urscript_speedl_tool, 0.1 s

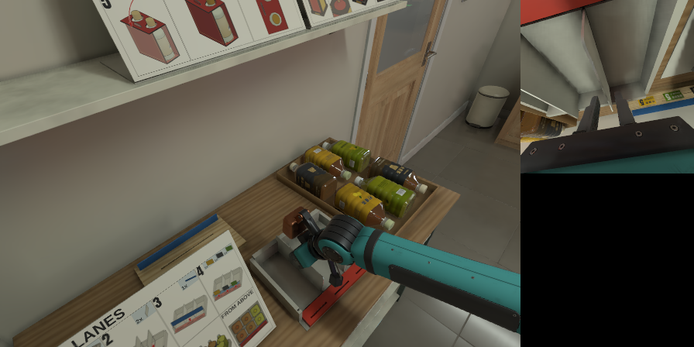R 61 673 465, -36 82 44, -78 0 -63, 28. Camera 769, -4 63 78, 100 7 0

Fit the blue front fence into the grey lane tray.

speedl(in_tool([-0.177, 0.043, 0.039, -0.37, 0.01, -0.54]), a=5)
rq_move(191)
